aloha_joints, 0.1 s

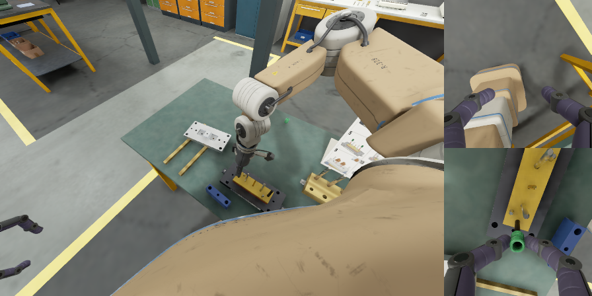R joints 94 27 -113 126 -69 -10 51, 282 -197 121, 0 1 -100, -71 70 1, 13, tips 0 -16 146, 0 14 146. L joints 112 70 -121 122 -78 1 -50, 289 417 171, 0 0 -100, 98 -18 0, 58, tips 0 38 145, 0 -37 146. Torso joints 615. Base. Head -24 56. Camera 81 -28 632, 51 -23 -83, -41 -91 0
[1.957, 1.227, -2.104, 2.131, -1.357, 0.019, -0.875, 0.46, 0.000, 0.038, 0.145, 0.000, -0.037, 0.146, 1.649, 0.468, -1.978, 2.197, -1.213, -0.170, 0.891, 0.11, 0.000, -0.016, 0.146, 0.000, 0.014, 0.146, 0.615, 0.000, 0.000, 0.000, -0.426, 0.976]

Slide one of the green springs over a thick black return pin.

[1.956, 1.227, -2.104, 2.131, -1.357, 0.019, -0.876, 0.46, 0.000, 0.038, 0.146, 0.000, -0.037, 0.147, 1.635, 0.466, -1.984, 2.188, -1.208, -0.185, 0.883, 0.00, 0.000, -0.011, 0.144, 0.000, 0.005, 0.143, 0.615, 0.000, 0.000, 0.000, -0.426, 0.976]
